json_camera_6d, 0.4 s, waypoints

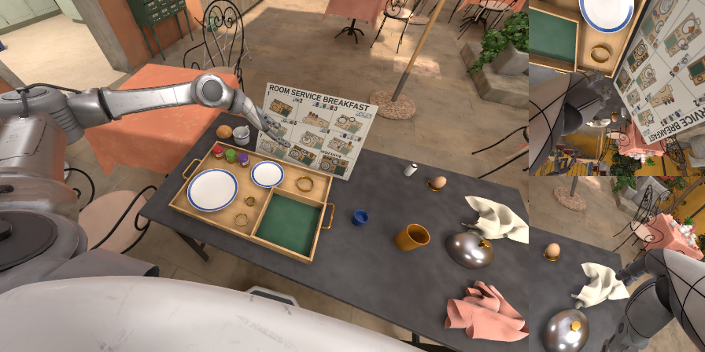R 668 116 470, 0 58 81, 77 -52 37, 104, tips 9 -10 133, 26 112 135, 7 113 135, -11 43 72. L 61 -208 618, 89 -40 24, -21 -80 -56, 39, tips 31 -105 101, 29 -155 104, 4 -166 110, -19 -157 105. Base. Head 14 54. Camera 1523, 0 -58 -81
{"right": {"position": [0.668, 0.116, 0.470], "rotation": [-0.638, -0.624, 0.451, 0.770, -0.519, 0.372], "gripper": 0.104, "thumb": [0.009, -0.010, 0.133], "index": [0.026, 0.112, 0.135], "middle": [0.007, 0.113, 0.135], "ring": [-0.011, 0.043, 0.072]}, "left": {"position": [0.061, -0.208, 0.618], "rotation": [-0.414, -0.442, 0.796, -0.209, -0.805, -0.556], "gripper": 0.039, "thumb": [0.031, -0.105, 0.101], "index": [0.029, -0.155, 0.104], "middle": [0.004, -0.166, 0.110], "ring": [-0.019, -0.157, 0.105]}, "base": [0.000, 0.000, 0.000], "head": [0.251, 0.949]}

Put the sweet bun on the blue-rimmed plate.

{"right": {"position": [0.668, 0.116, 0.470], "rotation": [-0.638, -0.624, 0.452, 0.770, -0.518, 0.372], "gripper": 0.104, "thumb": [0.009, -0.010, 0.133], "index": [0.026, 0.113, 0.135], "middle": [0.007, 0.113, 0.135], "ring": [-0.011, 0.043, 0.072]}, "left": {"position": [0.031, -0.340, 0.679], "rotation": [-0.122, 0.621, 0.774, -0.947, -0.306, 0.096], "gripper": 0.039, "thumb": [0.030, -0.105, 0.101], "index": [0.029, -0.155, 0.104], "middle": [0.004, -0.166, 0.110], "ring": [-0.019, -0.156, 0.106]}, "base": [0.000, 0.000, 0.000], "head": [0.250, 0.949]}
